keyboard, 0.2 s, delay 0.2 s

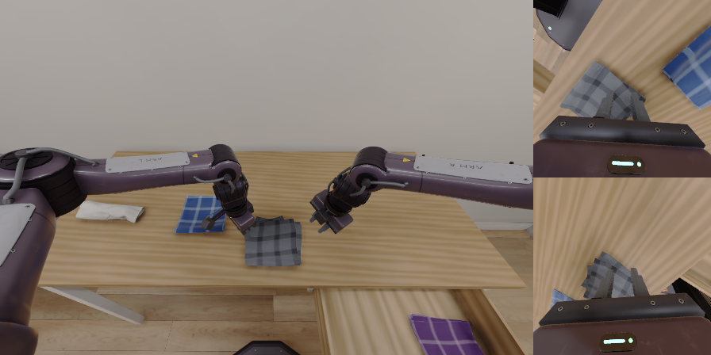R 162 554 340, -17 97 15, 55 22 -81, 30. L -75 577 331, 8 100 0, -62 5 78, 30. Base. Head 0 45. Camera 1481, 0 71 70, 100 0 0

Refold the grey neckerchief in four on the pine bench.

R> d2 r1 w15 i2 q6 l2 L> d1 f2 w9 q8 j1
